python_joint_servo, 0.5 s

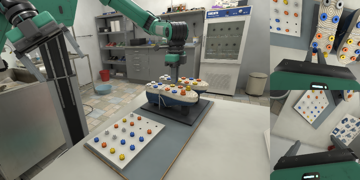R joints 24 5 -35 116 25 -102 60, 517 12 365, 31 36 -88, 15 90 42, 110. L joints 7 57 -21 102 55 -86 43, 467 466 214, 0 0 -100, -36 93 0, 17. Torso joints 901. Base. Camera 952 9 439, -82 42 -38, 48 88 -7
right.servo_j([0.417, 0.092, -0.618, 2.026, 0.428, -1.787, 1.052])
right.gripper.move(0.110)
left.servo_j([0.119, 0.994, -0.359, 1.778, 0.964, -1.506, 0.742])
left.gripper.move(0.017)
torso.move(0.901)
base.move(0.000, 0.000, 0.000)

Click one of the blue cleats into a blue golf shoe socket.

left.servo_j([0.115, 0.967, -0.379, 1.736, 0.935, -1.472, 0.725])
left.gripper.move(0.000)
